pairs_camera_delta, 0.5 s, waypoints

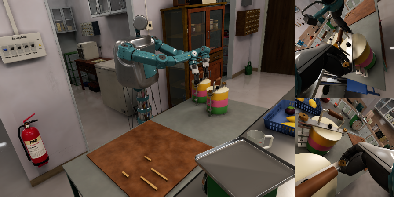R 388 -132 1542, 11 92 38, -12 40 -91, 17, tips 14 30 124, 24 63 125, 6 61 125. L 503 -208 1687, 11 92 38, 13 -39 91, 17, tips 17 -31 124, 24 -62 125, 6 -63 125. Base. Camera 714, -11 -92 -38

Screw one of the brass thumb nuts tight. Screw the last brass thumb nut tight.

R: position x=+2 y=-1 z=-2 rotation rx=-0.6 ry=-4.6 rz=-1.9 grip=+2 thumb thumb_x=+0 thumb_y=-1 thumb_z=+0 index index_x=+0 index_y=+2 index_z=+0 middle middle_x=+0 middle_y=+2 middle_z=+0 | L: position x=+1 y=+0 z=-2 rotation rx=-0.4 ry=-4.8 rz=-1.9 grip=+3 thumb thumb_x=+0 thumb_y=+2 thumb_z=+0 index index_x=+0 index_y=-1 index_z=+0 middle middle_x=+0 middle_y=-2 middle_z=+0 | base forward=+0 left=+0 turn_left=+0.0
